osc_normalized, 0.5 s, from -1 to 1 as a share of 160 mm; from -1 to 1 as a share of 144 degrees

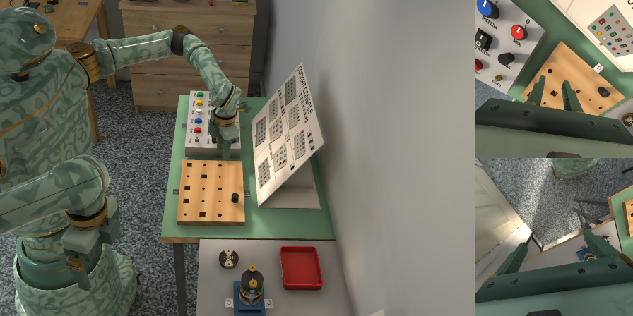R 424 -308 260, 0 0 -100, 0 100 0, 110. L 506 262 73, -1 1 -100, 65 -76 -2, 33. Base. Camera 763 -707 969, -15 72 -68, 96 26 5

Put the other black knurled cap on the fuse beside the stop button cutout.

[0.000, 0.000, 0.000, 0.000, 0.000, 0.000, -1.00, 0.171, -0.273, -0.001, 0.002, -0.005, 0.397, 0.40, 0.000, 0.000, 0.000]
